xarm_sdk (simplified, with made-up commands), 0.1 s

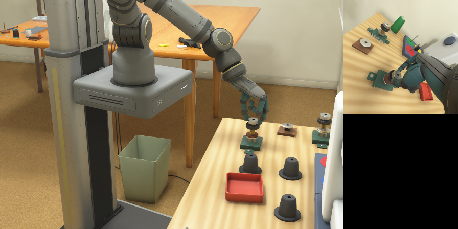R 486 -86 77, 0 1 -100, 99 -12 0, 15, tips 15 21 105, 14 59 105, 6 37 53. Base. Camera 841 -1147 544, -45 80 -38, 87 49 0
arm.set_servo_cartesian([485.9, -85.8, 77.2, 179.9, -0.3, 82.9])
arm.set_gripper_position(156)
arm.move_thumb(14.8, 20.6, 104.6)
arm.move_index(14.0, 58.5, 105.2)
arm.move_middle(5.7, 37.5, 52.8)
base.move(0.0, 0.0, 0.0)

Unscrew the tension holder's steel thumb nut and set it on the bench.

arm.set_servo_cartesian([486.5, -85.2, 77.0, 179.8, -0.3, 62.4])
arm.set_gripper_position(266)
arm.move_thumb(13.8, 12.6, 104.6)
arm.move_index(13.0, 65.5, 105.2)
arm.move_middle(5.7, 36.5, 57.8)
base.move(0.0, -0.1, 0.0)
